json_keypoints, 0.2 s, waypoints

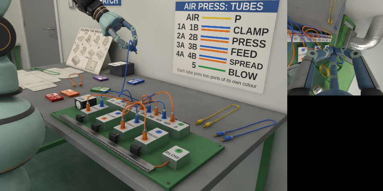R 352 -239 273, 6 -78 -63, -40 -60 69, 8, tips 0 -15 147, 9 3 144, -10 0 145. Base. Camera -382 -778 406, 78 52 -34, 55 -83 0
{"arm": {"points": [344.3, -145.6, 347.9, 357.4, -230.5, 263.0, 346.3, -246.9, 282.1], "thumb": [0.0, -15.1, 146.8], "index": [9.4, 3.2, 143.9], "middle": [-10.3, 0.1, 144.8]}, "base": [0.0, 0.0, 0.000]}

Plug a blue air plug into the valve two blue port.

{"arm": {"points": [344.6, -141.7, 316.8, 354.3, -229.0, 234.4, 349.2, -241.3, 249.3], "thumb": [0.0, -15.1, 146.9], "index": [-4.3, 0.1, 135.7], "middle": [3.6, 0.6, 138.7]}, "base": [-0.1, -0.1, 0.000]}
